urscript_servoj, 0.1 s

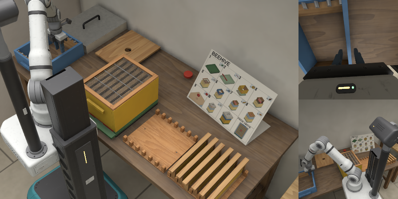R joints 37 39 104 0 37 46, 485 -319 132, -1 0 -100, -99 -12 0, 36. Torso joints 483. Base. Camera -1122 446 1552, 51 -45 -73, -67 -75 0
servoj([0.6441, 0.6864, 1.8205, 0.0006, 0.6409, 0.8033])
rq_move(173)
set_torso([0.483])
set_base([0.000, 0.000, 0.0000])

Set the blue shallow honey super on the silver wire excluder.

servoj([0.6442, 0.6933, 1.8227, 0.0051, 0.6274, 0.8000])
set_base([0.000, 0.000, -0.0001])
